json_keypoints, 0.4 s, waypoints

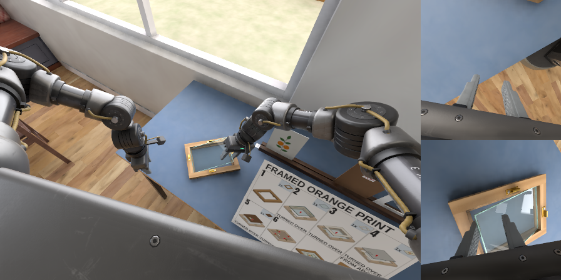R 490 41 51, -18 37 -91, -41 82 41, 39. L 355 337 81, 0 0 -100, -90 -44 0, 40. Base. Camera 118 18 745, 53 14 -84, 26 -97 0
{"right": {"points": [511.9, -3.0, 160.2, 501.9, 17.0, 38.7, 478.0, 65.2, 62.9]}, "left": {"points": [354.7, 337.0, 201.0, 327.5, 323.7, 81.0, 381.6, 350.2, 81.0]}, "base": [0.0, 0.0, 0.000]}

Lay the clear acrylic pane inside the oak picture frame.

{"right": {"points": [515.1, -9.1, 154.0, 505.4, 11.0, 32.5, 481.6, 59.1, 56.7]}, "left": {"points": [354.6, 336.9, 201.0, 327.3, 323.7, 81.0, 381.5, 350.1, 81.0]}}
